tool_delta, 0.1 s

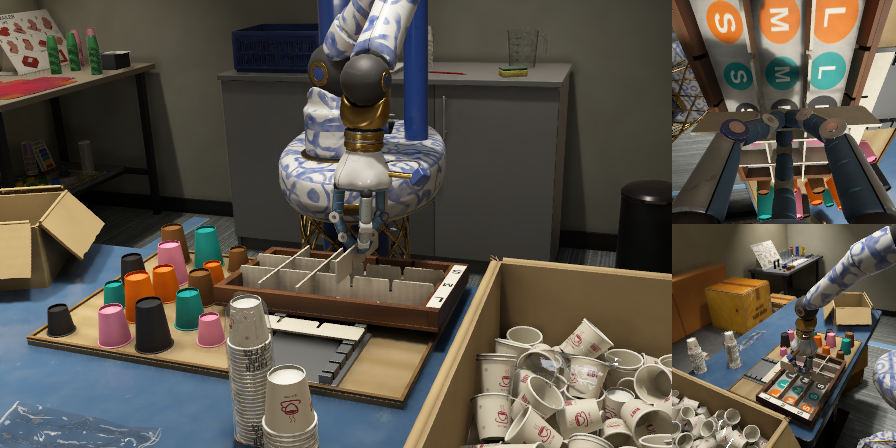R 20 440 1111, -6 100 -8, -80 -10 -59, 1, tips 0 -6 146, 7 4 146, -9 6 147. Base. Camera 546, -1 34 94, 100 4 0

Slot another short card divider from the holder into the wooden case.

R500499507500499500499t500509496i489494493m513492492 B500500500
